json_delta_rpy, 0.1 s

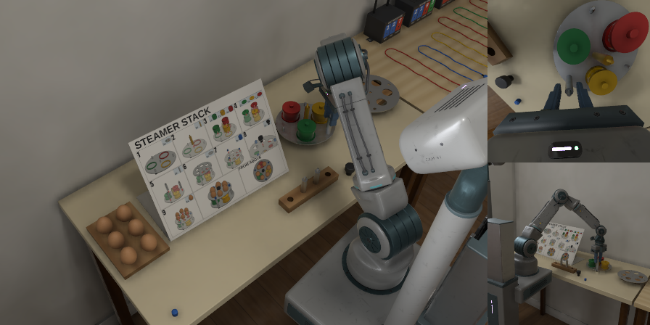R 457 -326 82, 0 -1 -100, 89 -45 0, 30. Base. Camera -162 700 1187, 46 -48 -75, -72 -70 0

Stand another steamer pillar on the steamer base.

{"arm": {"position": {"x": -0.5, "y": 2.2, "z": 9.9}}}
